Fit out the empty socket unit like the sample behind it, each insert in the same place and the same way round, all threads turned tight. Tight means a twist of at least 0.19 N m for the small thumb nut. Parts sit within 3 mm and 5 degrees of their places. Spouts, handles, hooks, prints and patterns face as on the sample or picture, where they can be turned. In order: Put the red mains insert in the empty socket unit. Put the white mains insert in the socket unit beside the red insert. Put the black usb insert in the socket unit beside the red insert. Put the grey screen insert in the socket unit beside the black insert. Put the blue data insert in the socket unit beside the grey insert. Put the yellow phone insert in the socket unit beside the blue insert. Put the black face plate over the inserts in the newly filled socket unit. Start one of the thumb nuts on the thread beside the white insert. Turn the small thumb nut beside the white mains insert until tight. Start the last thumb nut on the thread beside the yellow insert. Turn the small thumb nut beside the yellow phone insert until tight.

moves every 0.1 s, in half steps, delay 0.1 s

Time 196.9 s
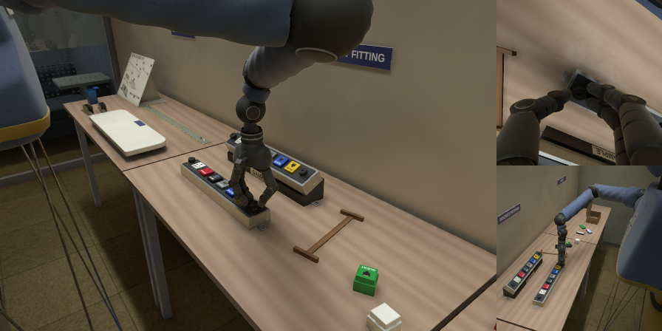C525 R498635474500600500410500543025t500476676i515523678m485523678e522507377

R497498501500400500500
R499496502500400500500e503484503
R497496501498400499500
R495496502498402499500
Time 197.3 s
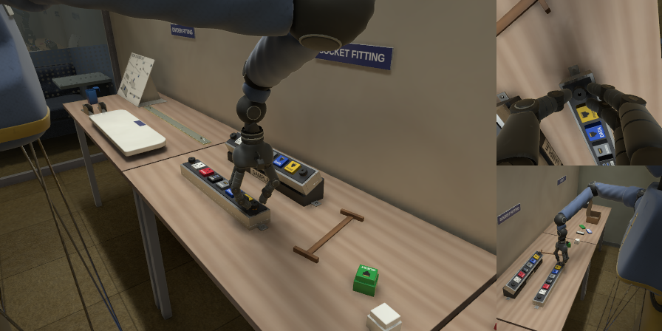C525 R498634474500600500404500473025t500476676i515523678m485523678e523503378

R495498502500402500500e503484508
R497498501500400500500
R497498501500400500500
R496496500500400500500e503484503
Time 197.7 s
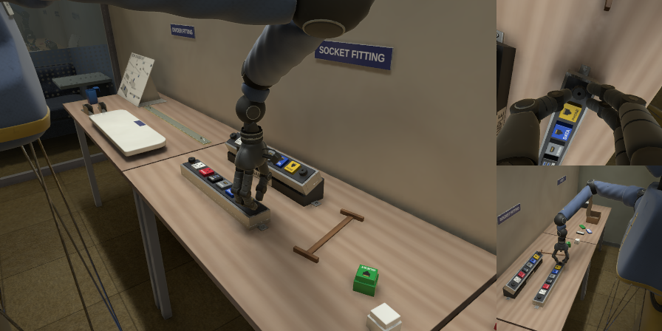C525 R498635474500600500446500416025t500476676i515523678m485523678e524500381

R496496500500400500500
R496496500500402500500e503478508
R496498500500402500500
R496498500500400500500
